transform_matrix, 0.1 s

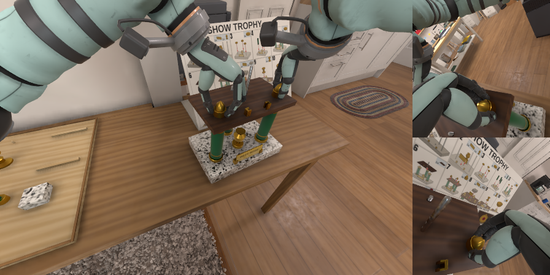R 620 -163 192, 0 0 -100, 97 -24 0, 18, tips 11 24 104, 20 55 105, 5 53 104. L 553 -28 193, 0 0 -100, 15 99 0, 18, tips 14 -23 104, 20 -54 105, 6 -54 105. Base. Head 0 21. Camera 317 -1 369, 68 0 -74, 0 -100 0
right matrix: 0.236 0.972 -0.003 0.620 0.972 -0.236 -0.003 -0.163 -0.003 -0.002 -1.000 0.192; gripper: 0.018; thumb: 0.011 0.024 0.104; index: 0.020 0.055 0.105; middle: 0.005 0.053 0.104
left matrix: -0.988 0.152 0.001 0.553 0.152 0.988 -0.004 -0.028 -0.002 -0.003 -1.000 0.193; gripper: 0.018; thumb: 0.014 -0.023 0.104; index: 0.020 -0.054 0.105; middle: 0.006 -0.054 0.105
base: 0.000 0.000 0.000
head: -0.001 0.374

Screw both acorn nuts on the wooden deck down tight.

right matrix: 0.233 0.972 -0.004 0.620 0.972 -0.233 -0.005 -0.163 -0.006 -0.003 -1.000 0.191; gripper: 0.002; thumb: 0.016 0.036 0.101; index: 0.019 0.050 0.104; middle: 0.005 0.051 0.103
left matrix: -0.989 0.151 0.000 0.553 0.151 0.989 -0.002 -0.027 0.000 -0.002 -1.000 0.192; gripper: 0.003; thumb: 0.010 -0.034 0.101; index: 0.020 -0.052 0.104; middle: 0.005 -0.049 0.104
